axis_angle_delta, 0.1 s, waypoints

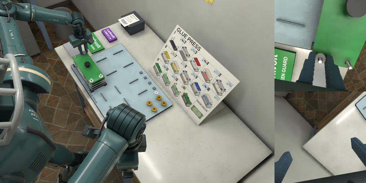R 404 -102 437, 0 0 -100, 0 100 0, 110. L 207 598 102, 0 0 -100, -87 -50 0, 19. Base. Camera 393 -297 1054, 7 54 -84, 100 -8 4

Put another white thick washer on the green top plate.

right position: 0.0 0.0 0.0
left position: 0.1 0.0 -0.3; rotation: 0.50 -0.24 0.83 0.1; gripper: 1.3
base: 0.0 0.0 0.0
